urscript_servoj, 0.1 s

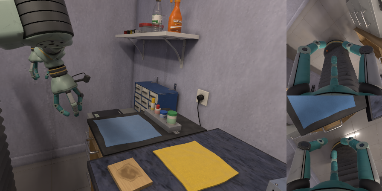R joints 105 11 -105 110 -124 94 33, 467 1 263, 27 -6 -96, -76 -62 -18, 40, tips 0 -28 146, 24 14 147, -24 14 147. L joints 73 90 -59 113 -131 129 -30, 333 503 310, 0 0 -100, 99 -13 0, 49, tips 0 33 147, 28 -16 147, -28 -16 147. Torso joints 254. Base. Camera 405 -667 529, 46 84 -28, 88 -47 7
servoj([1.8300, 0.1929, -1.8380, 1.9161, -2.1724, 1.6481, 0.5718]) # right
rq_move(184) # right
set_thumb([0.000, -0.028, 0.146]) # right
set_index([0.024, 0.014, 0.147]) # right
set_middle([-0.024, 0.014, 0.147]) # right
servoj([1.2744, 1.5686, -1.0366, 1.9694, -2.2821, 2.2445, -0.5284]) # left
rq_move(166) # left
set_thumb([0.000, 0.033, 0.147]) # left
set_index([0.028, -0.016, 0.147]) # left
set_middle([-0.028, -0.016, 0.147]) # left
set_torso([0.254])
set_base([0.000, 0.000, 0.0000])

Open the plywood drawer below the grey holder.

servoj([1.7703, 0.1680, -1.9650, 1.9912, -2.3939, 1.5648, 0.6057]) # right
set_index([0.024, 0.014, 0.146]) # right
set_middle([-0.024, 0.014, 0.146]) # right
set_index([0.029, -0.016, 0.147]) # left
set_base([0.000, 0.000, 0.0004])
